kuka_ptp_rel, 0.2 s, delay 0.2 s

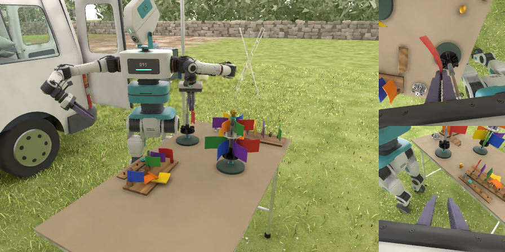R joints 83 55 -86 74 -48 87 -92, 475 -235 1002, -22 67 -71, 95 31 0, 31. L joints 77 73 -67 126 -79 108 51, 307 317 1010, -18 2 -98, -5 -100 -1, 5. Torso joints 401. Base. Camera 1844 446 1527, -92 -9 -38, -9 100 -1

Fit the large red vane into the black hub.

R: PTP_REL {A1 -0.06, A2 -0.07, A3 0.00, A4 -0.24, A5 0.03, A6 0.08, A7 -0.16}
L: PTP_REL {A1 -1.35, A2 -0.54, A3 -0.82, A4 0.21, A5 -1.81, A6 -1.56, A7 0.79}
L: GRIP(0.5)
